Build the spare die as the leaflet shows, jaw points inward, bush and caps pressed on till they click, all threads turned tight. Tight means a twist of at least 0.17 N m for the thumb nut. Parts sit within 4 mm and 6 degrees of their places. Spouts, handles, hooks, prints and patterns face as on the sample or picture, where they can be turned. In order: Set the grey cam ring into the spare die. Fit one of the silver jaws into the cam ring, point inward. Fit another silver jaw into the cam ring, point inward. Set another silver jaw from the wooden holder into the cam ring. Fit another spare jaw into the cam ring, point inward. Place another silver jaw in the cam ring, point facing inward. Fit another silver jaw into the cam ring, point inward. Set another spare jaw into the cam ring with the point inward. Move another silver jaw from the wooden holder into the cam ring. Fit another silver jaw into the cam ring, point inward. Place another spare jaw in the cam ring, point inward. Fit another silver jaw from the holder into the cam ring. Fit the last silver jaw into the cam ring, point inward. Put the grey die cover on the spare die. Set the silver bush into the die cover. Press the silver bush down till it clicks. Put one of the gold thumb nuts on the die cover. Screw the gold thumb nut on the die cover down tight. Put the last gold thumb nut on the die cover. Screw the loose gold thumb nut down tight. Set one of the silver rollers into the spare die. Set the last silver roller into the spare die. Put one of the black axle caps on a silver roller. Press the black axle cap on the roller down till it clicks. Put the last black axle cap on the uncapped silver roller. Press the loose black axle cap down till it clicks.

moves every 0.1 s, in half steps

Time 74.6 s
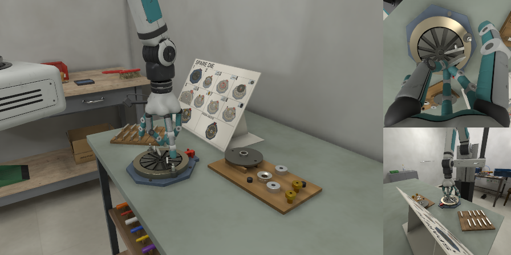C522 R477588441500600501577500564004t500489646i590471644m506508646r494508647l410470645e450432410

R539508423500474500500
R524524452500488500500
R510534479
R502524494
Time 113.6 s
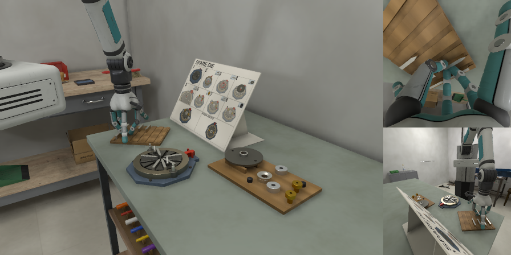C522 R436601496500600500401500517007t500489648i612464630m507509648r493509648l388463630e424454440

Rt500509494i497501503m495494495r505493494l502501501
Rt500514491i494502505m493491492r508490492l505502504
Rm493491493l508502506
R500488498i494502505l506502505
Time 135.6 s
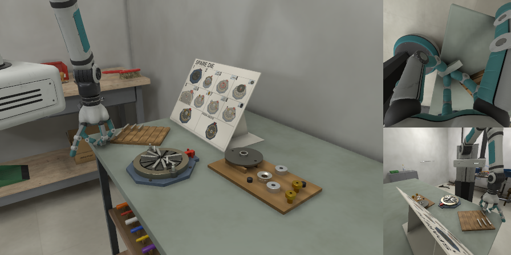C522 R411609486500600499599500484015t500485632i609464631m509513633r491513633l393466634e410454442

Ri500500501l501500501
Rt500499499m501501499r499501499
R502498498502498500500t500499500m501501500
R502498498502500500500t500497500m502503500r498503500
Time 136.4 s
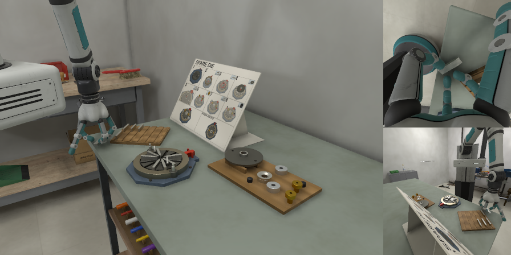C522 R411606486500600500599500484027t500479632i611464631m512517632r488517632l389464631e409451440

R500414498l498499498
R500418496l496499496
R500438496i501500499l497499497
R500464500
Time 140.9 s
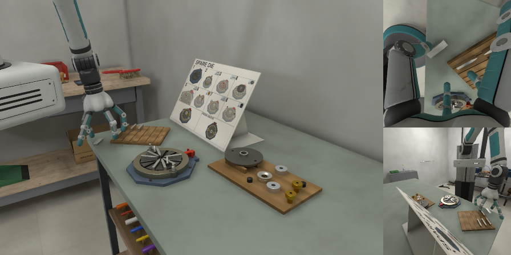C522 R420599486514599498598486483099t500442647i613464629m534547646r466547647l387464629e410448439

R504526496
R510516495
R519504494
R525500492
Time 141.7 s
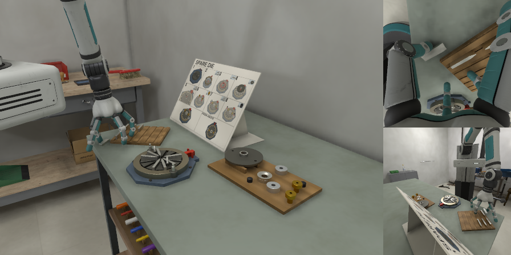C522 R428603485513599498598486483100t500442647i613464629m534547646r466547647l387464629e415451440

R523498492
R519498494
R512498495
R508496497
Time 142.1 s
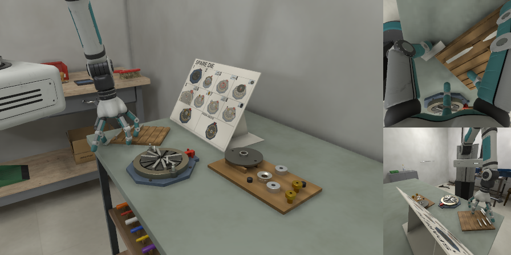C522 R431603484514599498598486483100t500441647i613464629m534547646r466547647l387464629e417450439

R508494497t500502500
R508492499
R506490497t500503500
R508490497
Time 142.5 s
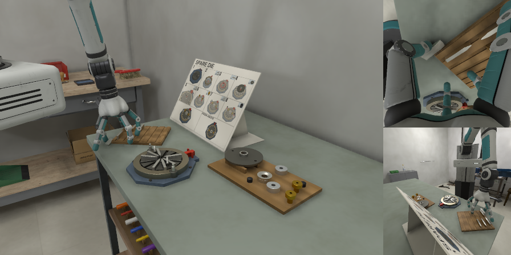C522 R433602484514599498598486483100t500441647i613464629m534547646r466547647l387464629e418450439

R508492497
R508492497
R510494497t500503500
R510494497
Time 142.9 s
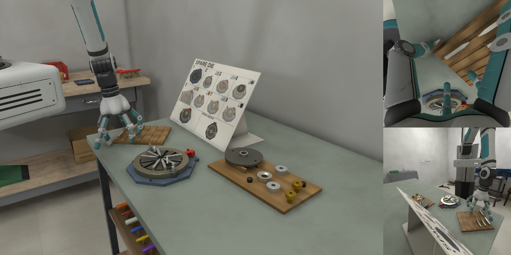C522 R435601484514599498598486483100t500442647i613464629m534547646r466547647l387464629e419449438

R506494497
R502494496
R500490498
R498482498t500499500
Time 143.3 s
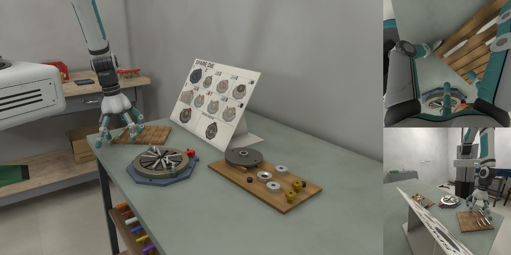C522 R435600484514599498598486483098t500444647i613464629m534547646r466547647l387464629e419448437

R496472498
R498462498t500498500
R500458498
R500472498
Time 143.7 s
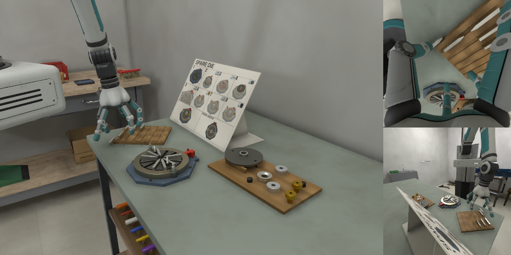C522 R435592484514599498598486483099t500442647i613464629m534547646r466547647l387464629e418442434

R500490496
hold
hold
R485494493500498504500t500503500m498497500r502497500
R467492485501496510500t500507500m496494500r504494500
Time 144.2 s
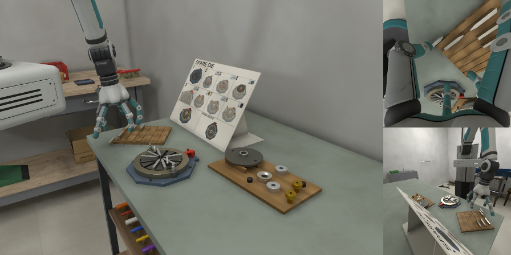C522 R434591483513599497598487484099t500442647i613464629m534546647r466546647l387464629e418441433

R457500482503494514500t500510500m494492500r506492500
R457512482502494518500t500511500m493491500r507491500
R471526488503496514500t500512500m493490500r507490500
R485532493501498510500t500512500m493490500r507490500
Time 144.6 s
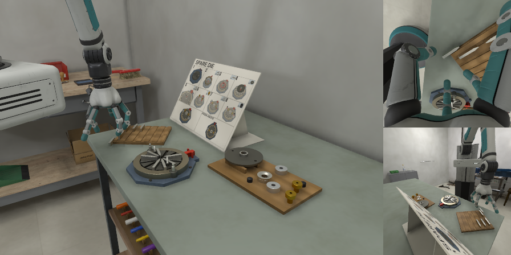C522 R425594481502600500599498488075t500455647i613464629m527537647r473537647l387464629e417441433

R495522494t500512500m493490500r507490500
R500506498t500511500m493490500r507490500
Rt500511500m493490500r507490500
R500498496t500511500m493490500r507490500
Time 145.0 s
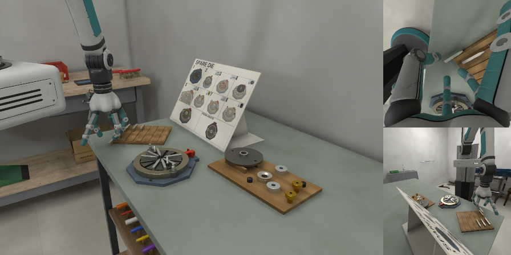C522 R424597481500600499599500488050t500468647i613464629m520527647r480527647l387464629e417443435

Rt500511500m493490500r508490500
Rt500512500m493490500r508490500
Rt500503499m499498499r502498499
R500498498t500506497i498500502m497496497r503495497l503501503
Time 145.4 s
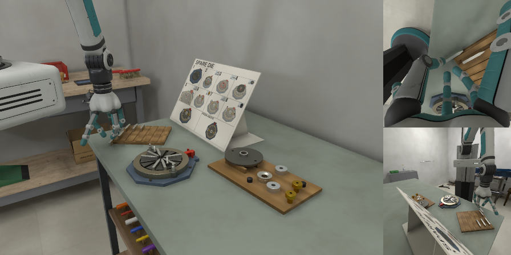C522 R424597480500600499599500488022t500482647i613464629m512516647r489515647l387464629e417443435

Rt500502500i500500501m498498500r502497500l500499500
Rt500504501m498497501
Rm498498501r502498501l499499499
Rt500501499m499499499r501498499
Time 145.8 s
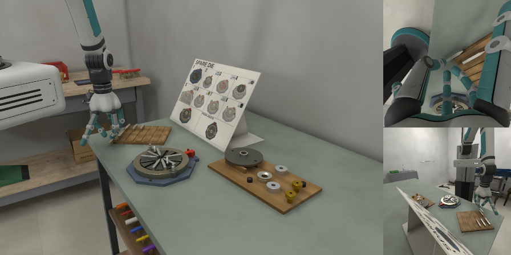C522 R424597480500600499599500488016t500485647i612464630m510514647r491513647l387463629e417443435

Rt500505497i499500501m497496497r504495497l502501502
Rt500501500i502499498m499498500r501499500l500501500
Rt500500501
Ri502499498l499500499
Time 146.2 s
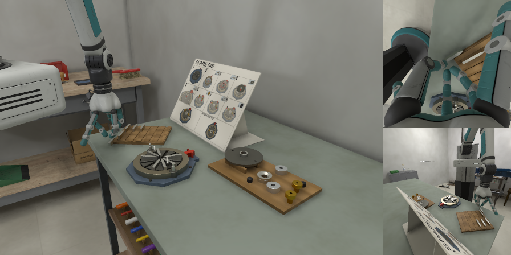C522 R424597480500600499599500488011t500486646i613463629m508511646r492511647l388464630e417443435

hold
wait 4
R500514498
R500528498
R500532498502498500500
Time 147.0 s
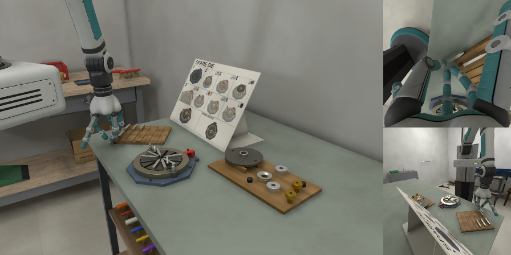C522 R424600480500600499599500488012t500486647i613463629m508511647r492511647l387464629e418446437

R500526498
R500512496
R500502496
hold
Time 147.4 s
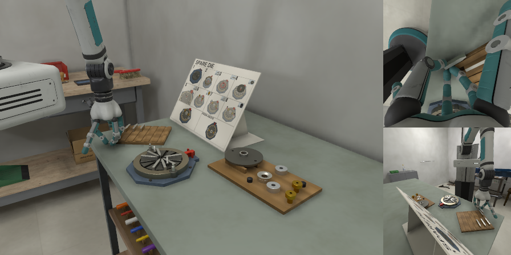C522 R424604480500600500599500489011t500486647i613463629m508511646r492511647l387464629e418449438

hold
Rt500502500m499499500r501498500
Rt500505500m497496500r503496500
Rr503495500
Rm497496500r504495499
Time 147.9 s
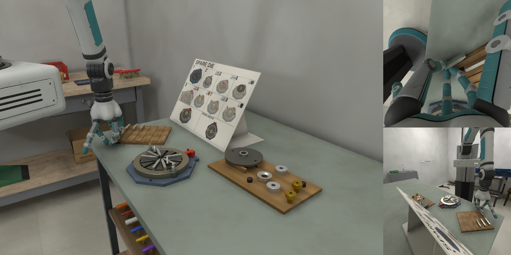C522 R424604480500600500599500489007t500489647i613463629m507509647r493509648l387464629e418449438

Rt500503498m498498498r503497497
Rt500508494i497501502m495494495r505494494l504501504
Rt500513491i494502505m493491492r507491492l506502505
Rt500513492i494502505r508490493l506502505
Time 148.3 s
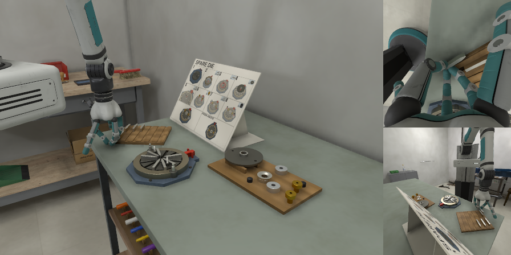C522 R424604480500600500599500489005t500490646i609464632m506508646r494508646l391465633e418449438

Ri494502505l506502505
Ri494502505l506502505
Ri494502505r507491493l506502505
Ri494502504m493492494l506502504
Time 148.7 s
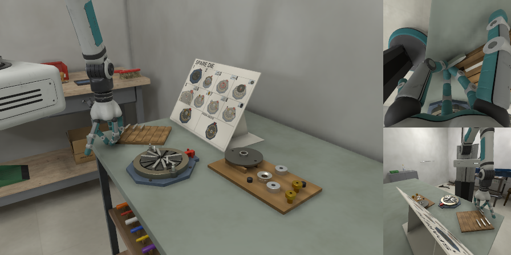C522 R424604480500600500599500489005t500490646i603466638m507508646r494508647l398467638e418449438

Ri494502504l506502504
Ri503499498l497499498
Ri503499498m494493495r505493496l497499498
hold
Ri503499498l497499498
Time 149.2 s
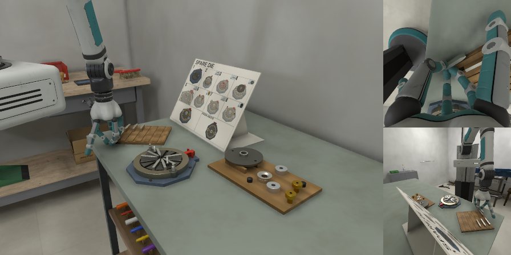C522 R424604480500600500599500489005t500490646i602467638m506509646r493509647l398467638e418449438

hold
Ri503499498r506492494
Ri503499498l498499498
hold
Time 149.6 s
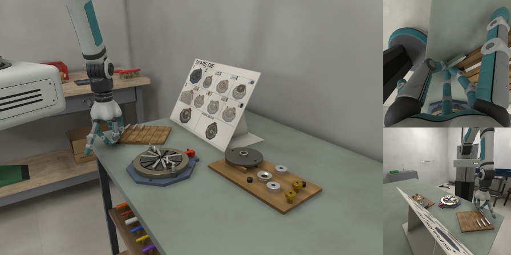C522 R424604480500600500599500489005t500490646i606465635m506509646r494509647l395466636e418449438

hold
hold
R500484498
R502466496500502500500
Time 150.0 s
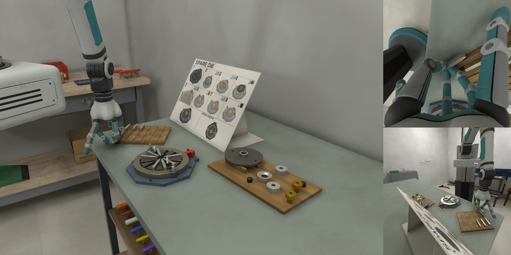C522 R424603481500600500599500489005t500490646i606465635m506509646r493509647l394465635e418448438

R507446489500504500500
R518434475498508500500
R536448453498518502500
R552474432498526502500
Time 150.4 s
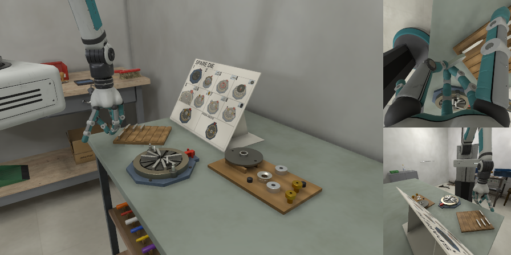C522 R428592475499600499598500481005t500490646i606465635m506509646r493509647l394465635e420438430

R563490419498532502500
R568496413498534502500
R568498411498536500500
R568498411496536500500
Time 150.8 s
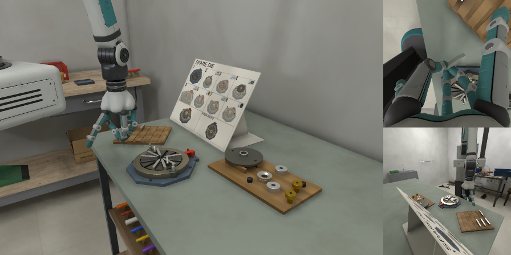C522 R442591457498600499590501457005t500490646i606465635m506509646r494509647l394465635e430433423

R568498413496536500500
R568500413496534500500
R566500413496530500500
R563502417498524500500
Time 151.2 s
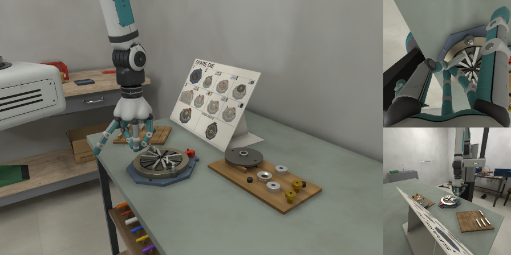C522 R454591441497600497578501438005t500490646i606465635m506509646r494509647l394465635e442431415

R547512438498514500500
R527520460
R511516483
hold
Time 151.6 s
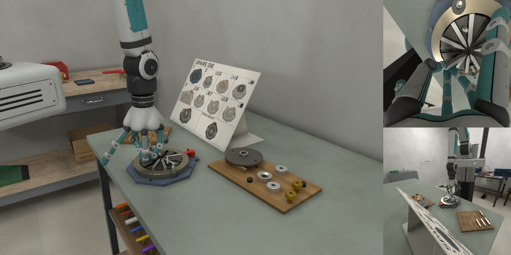C522 R463594429496600496572500431005t500490646i606465635m506509646r493509647l394465635e449433412

hold
hold
R500508496502504496500
R500518498503506492500
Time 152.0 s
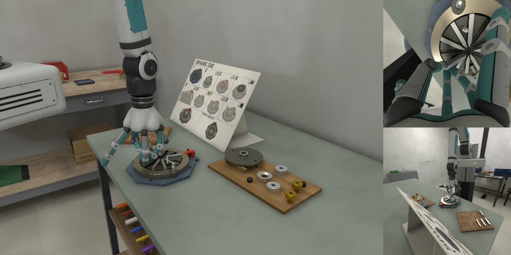C522 R463595429497600497572499430005t500490646i606465635m506509646r494509647l394465635e449433412

R500518498502504494500
R498512500
R500506498
hold
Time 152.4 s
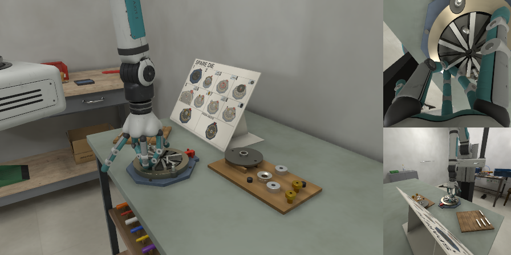C522 R463598429500600497570498429005t500490646i606465635m506509646r493509647l394465635e450436414

hold
hold
Rt500506497m497496498r503496498l499500499
R500500498500498500500t500501500i501500500m500499500r501500500l501500500
Rt500499500m500501500r500501500l500500501
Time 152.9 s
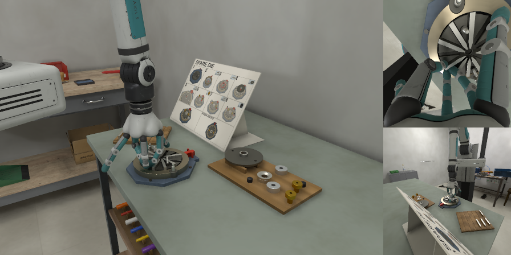C522 R463598429500600497571498429006t500490646i606465635m507509647r493509647l394465635e450436414

R500500498500502500500m501501500r499501500
R500500498500502500500t500499499i500500501
R498500498500498500500m501501500r499501500
Rt500498500m502502500r499502500
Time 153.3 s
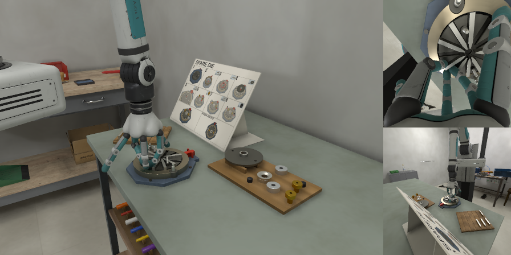C522 R463598429500600497571498429009t500488646i607465635m507510647r492510647l394465635e450436414

R500496498500502500500t500498500i499500500m502503500
R498484506t500499500
R492472519m501501500
R479468554500494502500i505498496l497499497
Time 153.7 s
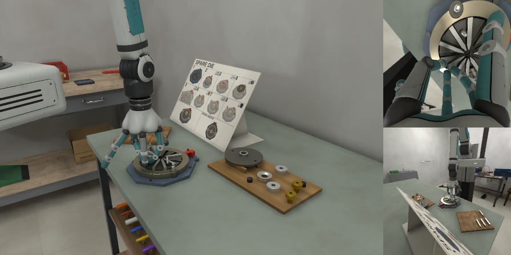C522 R462595431500600497570498429013t500486646i602467638m509512646r491512647l394465635e447434414

R468472590500488502500t500499500i508498494l495499496
R461484611498478502500i507498495l495498495
R458494617498470502500l496499496
R458498619498466502500i504499496
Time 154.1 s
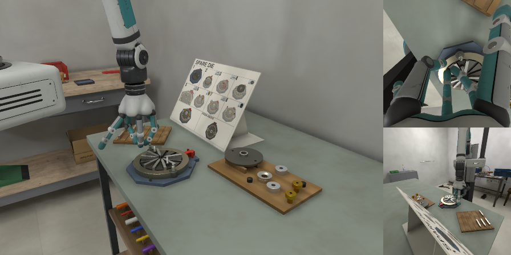C522 R455591454499600495580498440014t500486646i608465634m509512646r491512647l389464631e437435422

R458498619498466502500i505498496l498499498
R458498619500466504500
R458498617500466504500
R458498617500466504500
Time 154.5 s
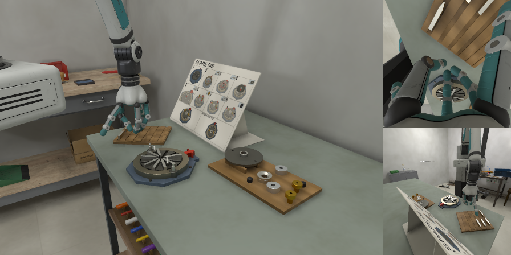C522 R446591481499600493593498463014t500485646i612463630m509512646r491512647l387463629e429443432

R458498617498466504500i501500499
R460498617498470502500
R463498611500476502500
R469498588502484502500
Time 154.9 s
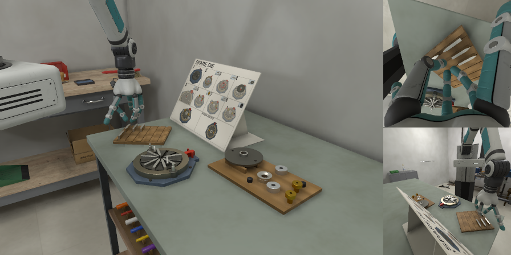C522 R437592506499600490599499485014t500485646i611464631m509512646r491512647l387463629e423457441

R479498560
R490496529502498500500
hold
hold
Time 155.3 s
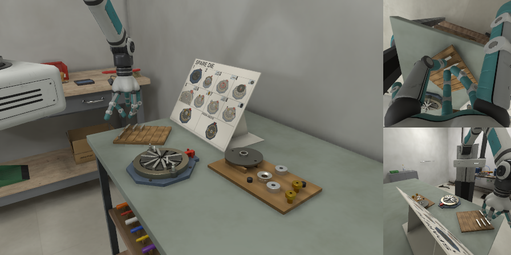C522 R434591515499600491599500488014t500485646i611464631m509512646r491512647l387463629e421462444

R502498498
hold
R500500498
R502514496
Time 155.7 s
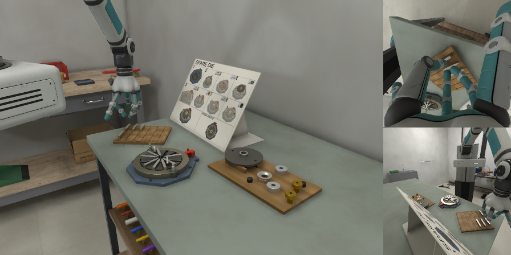C522 R434592515499600491599500488014t500485646i611464631m509512646r491512647l387463629e421462444

R502528496
R502536496
R500534498
R500526498
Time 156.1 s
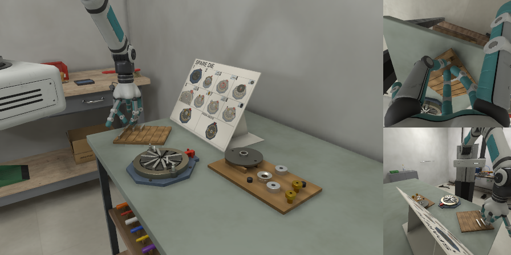C522 R434599515499600491599500488014t500485646i611464631m509512646r491512647l387463629e422468446

R500516498
hold
R500500498
hold
hold
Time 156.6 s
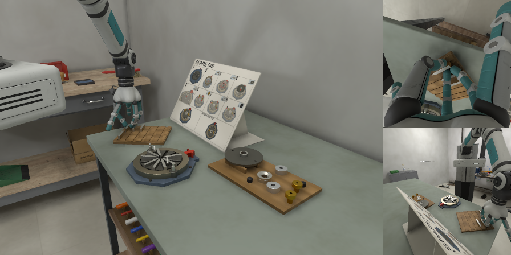C522 R434602515499600491599500488014t500485646i611464631m509512646r491512647l387463629e422470446

Rm499499500r502498499
Rt500504500m497497500r503495499
hold
Rm497496500r503496500
Rt500499500m497496500r501500500
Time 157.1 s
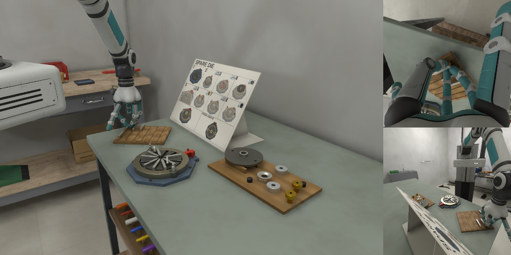C522 R434601515499600491599500488008t500488647i611464631m508510647r493509647l387463629e422470446

Rm496495499r500500499
Rt500503499m498498498r502497498
Rt500509496i499500500m495495495r506493496l503501503
Rt500514493i496501503m493492493r508490494l505502505
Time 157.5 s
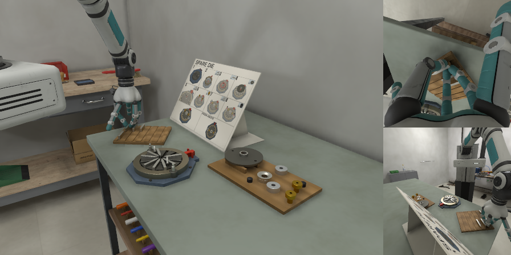C522 R434602515499600491599500488006t500488647i610464631m507508647r493508647l388463629e422470446

Rt500513492i494502505m492490492r509490492l506502505
R502494496i495502504l506502505
R505482492t500512493i497501503r508490493l506502505
R509466485i498501501m492491493l506502505
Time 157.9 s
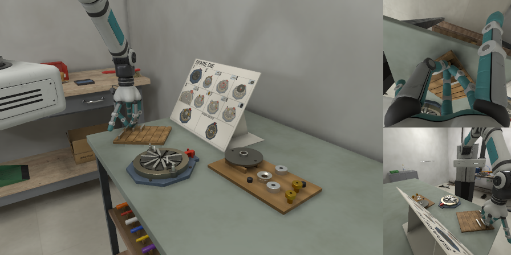C522 R434600515499600491599500488004t500489646i601467639m506508646r494508646l394466635e422468446

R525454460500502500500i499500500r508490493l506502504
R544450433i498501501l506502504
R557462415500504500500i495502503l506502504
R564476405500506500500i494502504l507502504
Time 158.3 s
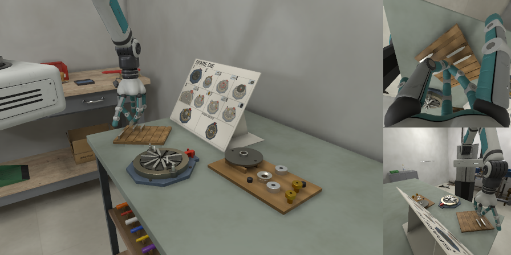C522 R443591502499600492599500486004t500489646i599468640m506508646r494508647l401468640e426454440

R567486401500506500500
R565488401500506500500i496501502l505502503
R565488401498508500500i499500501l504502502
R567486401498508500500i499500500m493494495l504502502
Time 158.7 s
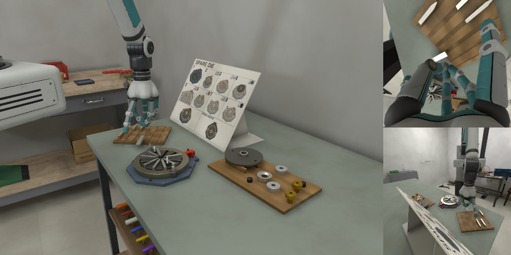C522 R457589481498600492598500481000t500494644i593470644m506505645r494505645l408470644e435444430

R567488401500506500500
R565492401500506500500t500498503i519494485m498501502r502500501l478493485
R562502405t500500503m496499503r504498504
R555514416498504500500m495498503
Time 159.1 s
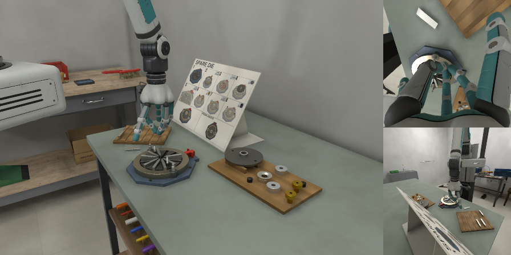C522 R471588460498600492597501477001t500492646i606466635m507506648r494506649l394466636e444438421

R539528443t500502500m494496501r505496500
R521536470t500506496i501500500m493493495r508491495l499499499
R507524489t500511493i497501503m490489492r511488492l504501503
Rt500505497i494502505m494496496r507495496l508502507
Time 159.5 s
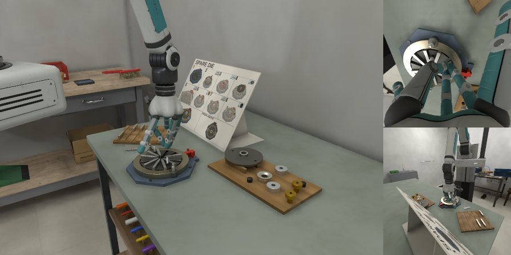C522 R476594452497600492597501476000t500493646i612464630m506504649r494503650l389464631e450441420

Rt500504498i494502505m494497497r506496497l506502505
R496496500500498500500t500502499i496501504m495498498r505497498l504501504
R485486511502492500500t500489502i500500501m503509501r497508502l501500500
R470478524504480500500t500472503i504499497m518529503r484526502l496499497
